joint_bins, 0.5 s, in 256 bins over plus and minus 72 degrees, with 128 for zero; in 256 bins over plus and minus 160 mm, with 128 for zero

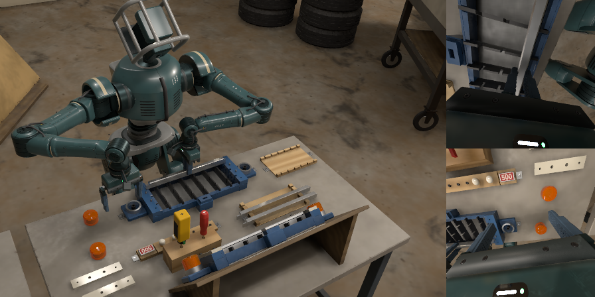R joints 100 70 -91 114 -83 95 -135, 401 -316 202, 0 1 -100, 0 -100 -1, 110. L joints 80 20 -96 127 77 -88 11, 273 26 82, 0 0 -100, -100 10 0, 15. Torso joints 441. Base. Camera 1432 -777 1296, -60 51 -61, 60 80 7

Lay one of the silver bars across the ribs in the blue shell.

128 128 128 128 128 128 128 255 126 128 125 127 124 130 127 1 128 128 128 128
